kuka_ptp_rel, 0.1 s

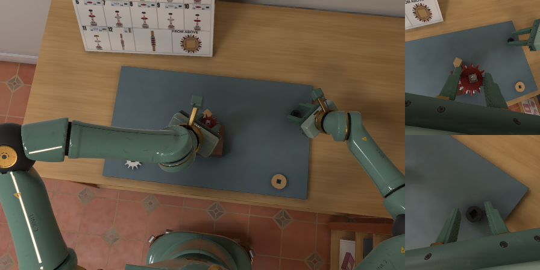R joints 87 50 -97 82 -93 46 -40, 619 -246 39, 36 44 -82, 79 -62 2, 43. L joints 133 22 -114 117 -119 63 58, 498 12 243, 50 -26 -83, -45 -89 1, 39. Torso joints 278. Base. Camera 274 -21 1125, 21 5 -98, 13 -99 -2

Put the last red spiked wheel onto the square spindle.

R: PTP_REL {A1 -0.17, A2 0.05, A3 0.03, A4 -0.08, A5 0.11, A6 -0.12, A7 -0.18}
L: PTP_REL {A1 -0.13, A2 -0.10, A3 -0.03, A4 -0.08, A5 -0.13, A6 -0.03, A7 0.08}
L: GRIP(29.0)
